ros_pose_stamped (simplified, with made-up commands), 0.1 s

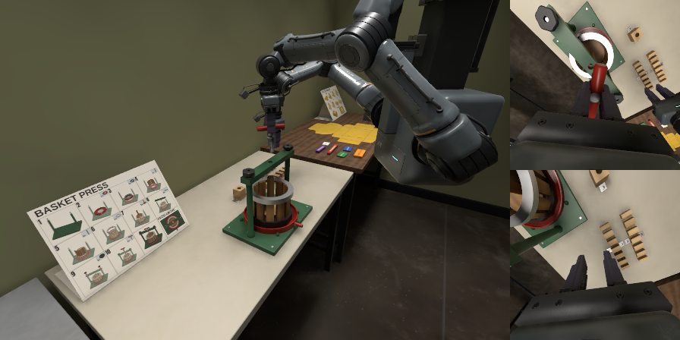R 471 -310 251, 0 1 -100, 65 -76 0, 32. L 482 -64 399, -5 -4 -100, 18 -98 4, 21. Base. Camera 465 823 664, 8 -90 -44, -100 -8 -2
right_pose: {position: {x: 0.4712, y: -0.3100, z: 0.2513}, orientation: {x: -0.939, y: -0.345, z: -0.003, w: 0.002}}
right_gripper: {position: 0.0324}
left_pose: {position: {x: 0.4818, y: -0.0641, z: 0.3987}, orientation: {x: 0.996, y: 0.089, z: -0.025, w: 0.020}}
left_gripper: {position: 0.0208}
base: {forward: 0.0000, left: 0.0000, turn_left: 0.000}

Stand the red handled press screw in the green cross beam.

right_pose: {position: {x: 0.4713, y: -0.3099, z: 0.2512}, orientation: {x: -0.939, y: -0.345, z: -0.003, w: 0.002}}
left_pose: {position: {x: 0.4824, y: -0.0576, z: 0.3877}, orientation: {x: 0.989, y: 0.145, z: -0.006, w: 0.003}}
left_gripper: {position: 0.0002}
base: {forward: 0.0000, left: -0.0001, turn_left: 0.000}
